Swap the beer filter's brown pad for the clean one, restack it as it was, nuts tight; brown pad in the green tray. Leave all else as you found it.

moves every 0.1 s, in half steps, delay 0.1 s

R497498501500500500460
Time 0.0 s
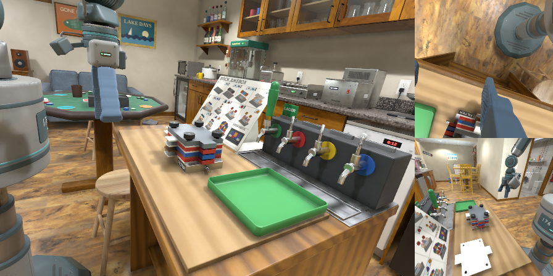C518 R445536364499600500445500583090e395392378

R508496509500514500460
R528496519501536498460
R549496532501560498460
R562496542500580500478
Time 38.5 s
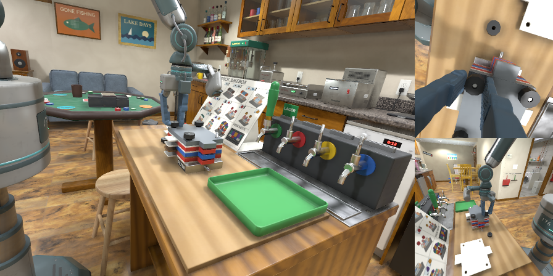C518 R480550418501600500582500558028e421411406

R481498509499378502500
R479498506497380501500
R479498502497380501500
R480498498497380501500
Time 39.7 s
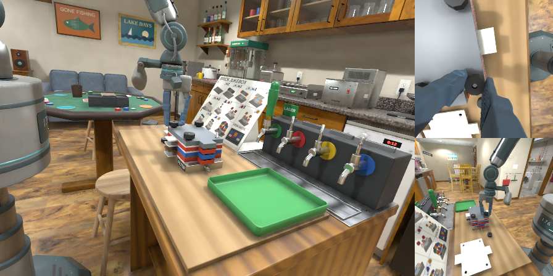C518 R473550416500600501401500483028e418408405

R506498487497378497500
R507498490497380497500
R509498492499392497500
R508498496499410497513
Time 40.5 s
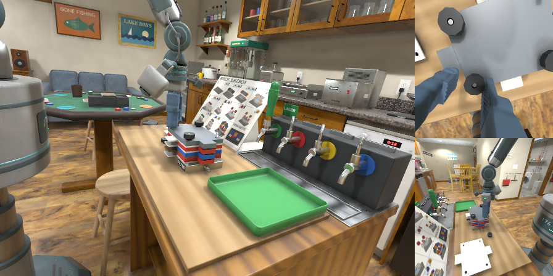C518 R476550412500600500493500400042e420409403

hold
hold
R497498497500510500500
R494498494500526500500
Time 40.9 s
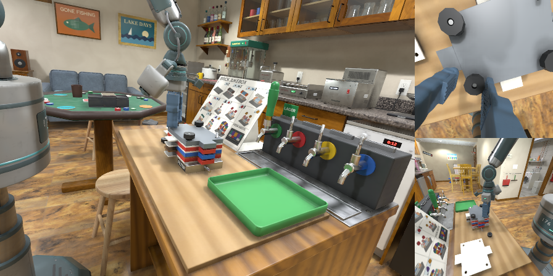C518 R476550412500600499492499400042e419409403

R486498498501564498500
R482498505501600498500
R480498511502616501500
R483498514502620501500
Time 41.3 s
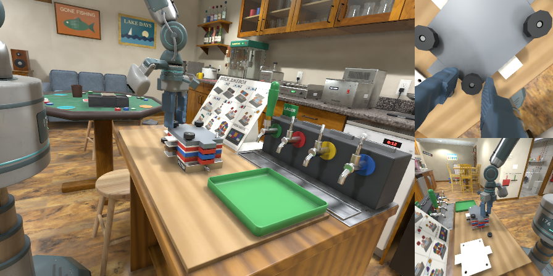C518 R474550412500600500441500419042e419409403

R488496517500620500500
R490496518500620500500
R494498519502620501500
R498498518503620499500
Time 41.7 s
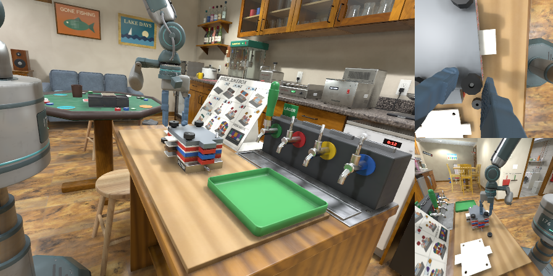C518 R472550416500600499400500496042e418408405

R505498518501620498500
R509498518500620500500
R512498514502620501500
R514496510503622499500
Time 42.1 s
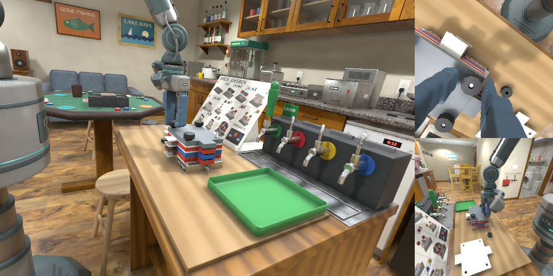C518 R474550420500600499434501575042e418409407

R515496507501620498500
R516498503501620498500
R515498498501620498500
R516496495501620498500
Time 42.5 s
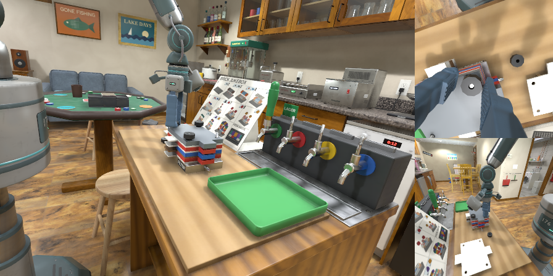C518 R477551421500600499519501598042e420411408

R514496490501620498500
R510498486501620498500
R507498483501620498500
R503498484500614500500
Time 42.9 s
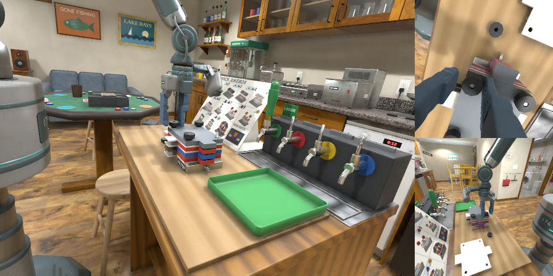C518 R481550418500600500593500537042e421412406

R500496487500588500500
R499496491501556498500
R495498496501528498500
R492498500500508500460
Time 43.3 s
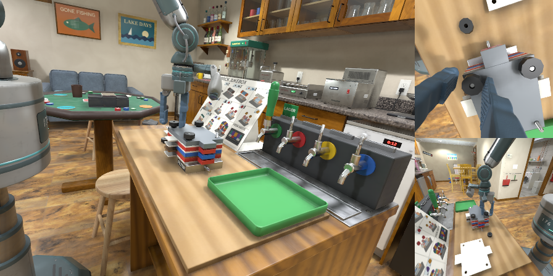C518 R481550416500600500599500490042e421412405

R491498501
hold
hold
R497496501500494500500
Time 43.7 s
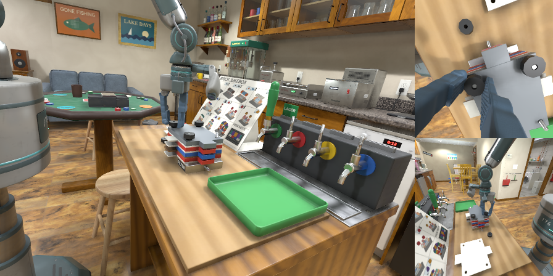C518 R480550416500600500600500490028e421411405

R496496505500460500500
R495496511500420500500
R493496515498394499500
R490496514498384499500
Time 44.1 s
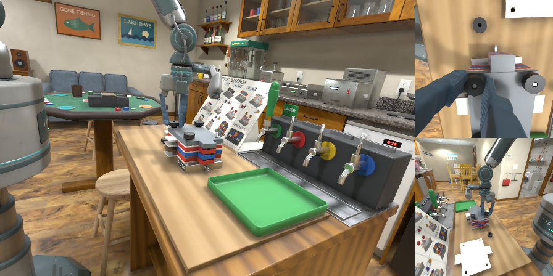C518 R480550417500600500592500540028e421411406

R486496512498382499500
R484496510499380502500
R483496507499380502500
R482496505497380501500
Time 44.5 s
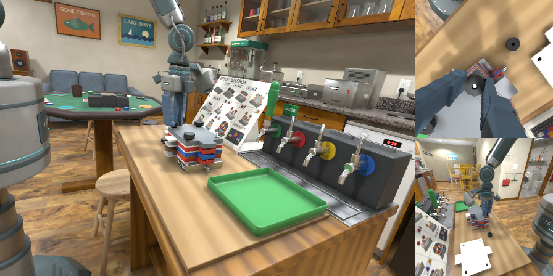C518 R478550419501600500526500596028e420410407

R481496500497380501500
R480496498497380501500
R481496494497380501500
R484496491498380499500
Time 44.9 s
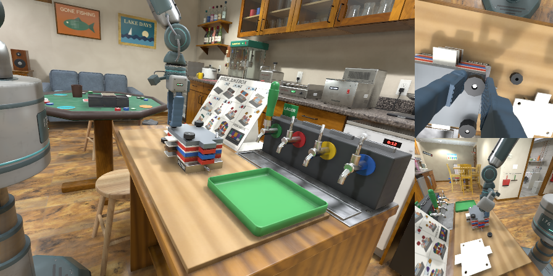C518 R475550419500600501451500587028e419409407

R486496490496380499500
R490496486496380499500
R492496485496380499500
R495496484496380499500
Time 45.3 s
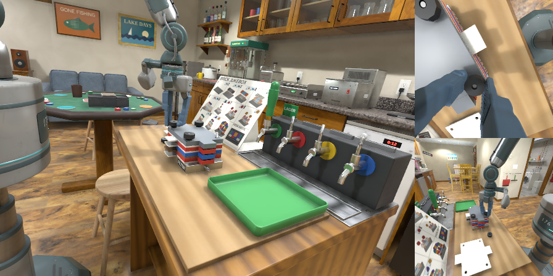C518 R473550417500600501401500516028e418408405

R498496485496380499500
R502496486497380497500
R505496489497380497500
R507496490499382497500
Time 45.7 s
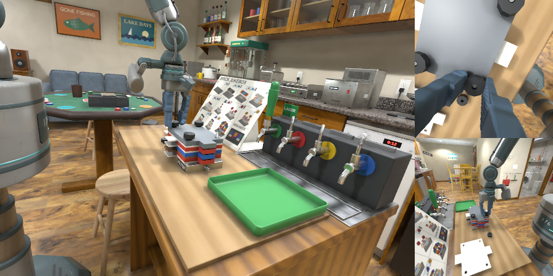C518 R474550414499600501426500433028e418408404

R508496494499392497500
R508496496499410497513
R503496499499448497500
R498496499499482497500
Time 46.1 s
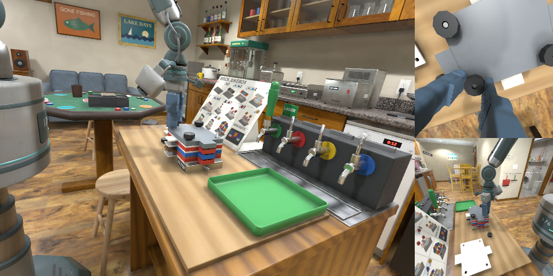C518 R476550412499600500489500401036e420409403

hold
hold
hold
R497498497500510500500
R495498494500526500500
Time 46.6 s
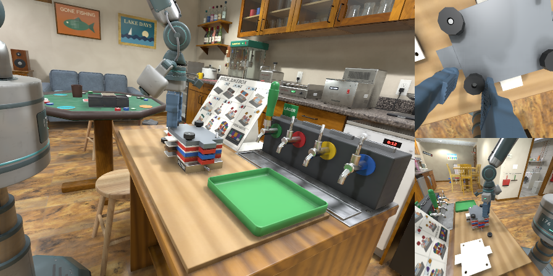C518 R476550412500600500492500400042e419409403

R488498498501564498500
R482498505501600498500
R480496511500616500500
R485496514502620501500
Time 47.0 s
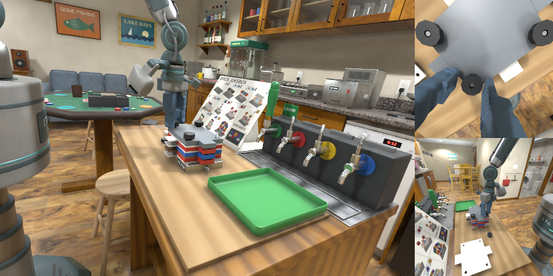C518 R474550412500600500441500420042e418408403

R488498517502620501500
R490498518502620501500
R494498519500620500500
R498498518500620500500
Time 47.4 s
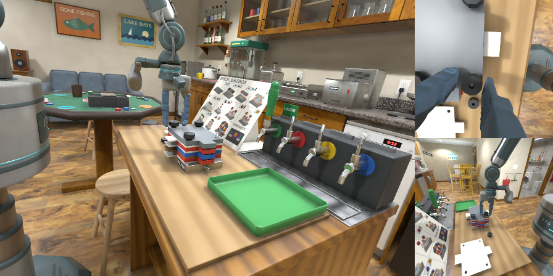C518 R472550416500600500400500496042e418408406

R504498520502620501500
R509498518503620499500
R510496514501620498500
R512496510501620498500
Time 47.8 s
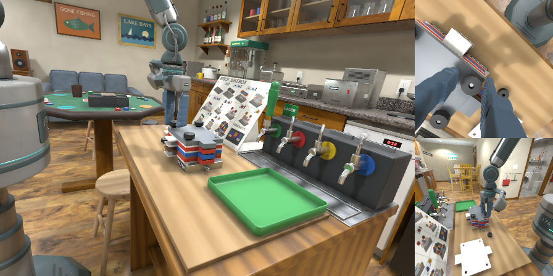C518 R473550419500600500426500568042e418409407

R515496507501620498500
R518498503502620501500
R517498499502620501500
R517498493501620498500
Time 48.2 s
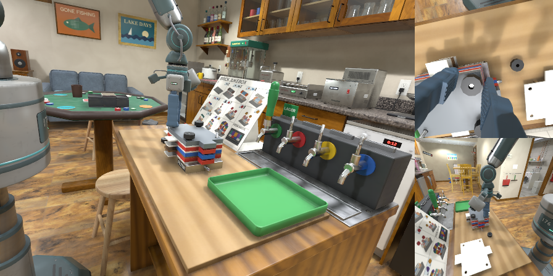C518 R477550421500600500518500598042e420411408

R512496489501620498500
R510496486501620498500
R507496483500620500500
R505498485500616500500
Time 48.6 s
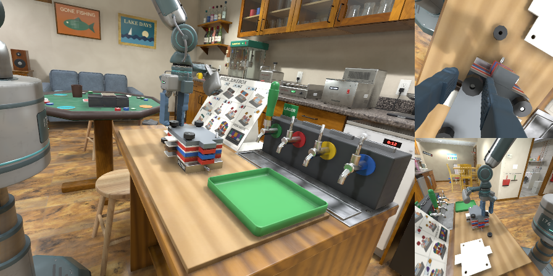C518 R481550418500600500588500547042e421412406

R500498485500598500500
R497498489498574499500
R494498494498540499500
R491498501501512498460
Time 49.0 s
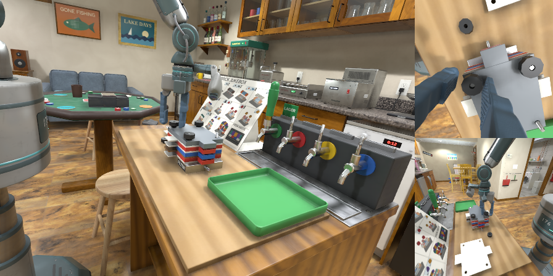C518 R481550415500600500599500483042e422412405

R491496501
R496496501500500500500
hold
hold
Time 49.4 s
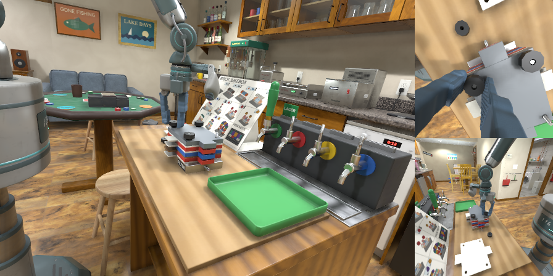C518 R480550415500600500598500481029e421411405

hold
R497496501500492500500
R496496505500460500500
R497496510497426501500
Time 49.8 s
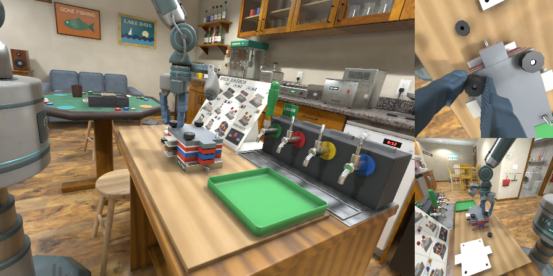C518 R480550415501600500599499483028e421411405

R494496513497400501500
R491496514500386500500
R488496513500380500500
R486496512500380500500
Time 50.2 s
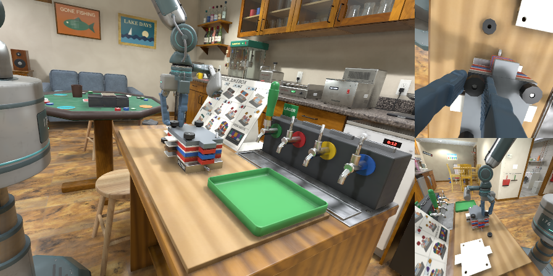C518 R480550418500600500587500550028e421411406

R482496509499380502500
R481496507499380502500
R480496502498380499500
R482496498498382499500
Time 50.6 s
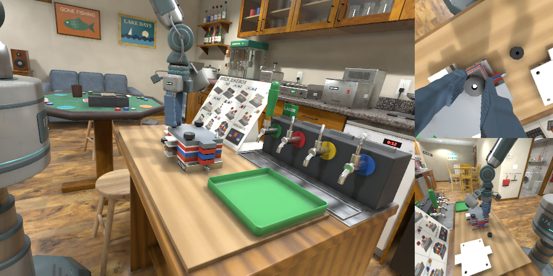C518 R477550420500600500515500599028e420410407

R482496497497382501500
R483496493497380501500
R485496489497380501500
R487496488496380501500
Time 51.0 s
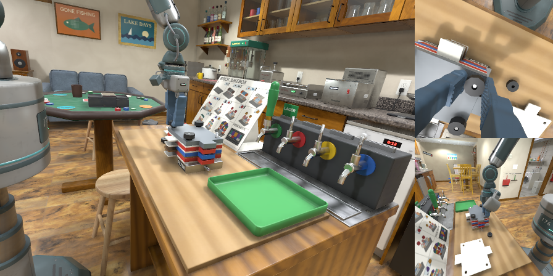C518 R474550418500600501425500566028e418409406

R490496486496380499500
R494496486496380499500
R498496485496380499500
R500496485496380499500
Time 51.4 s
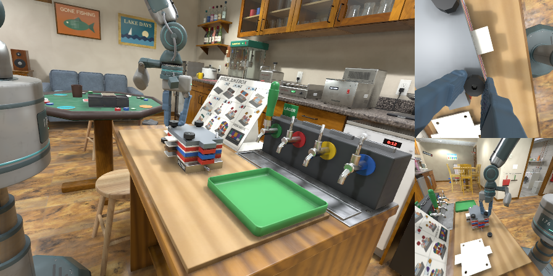C518 R473550415500600501402500482028e418408404

R504496487497380497500
R505496489499382497500
R507492492499396497500
R506490495499416497500
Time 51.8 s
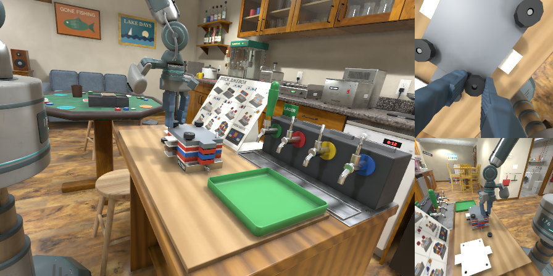C518 R475550413499600501442500418028e419409403

R503492499498452499500
hold
hold
R494488500501526498500
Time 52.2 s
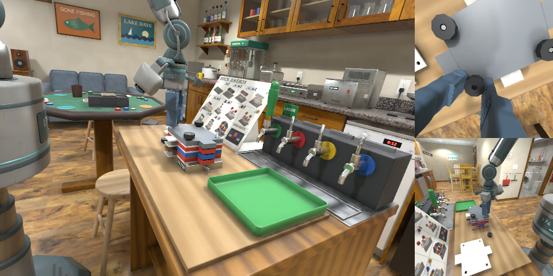C518 R476549413500600500478500402028e419409403

R489478503500554500500
R473466513500582500500
R454464526502600501500
R432472544502608501500
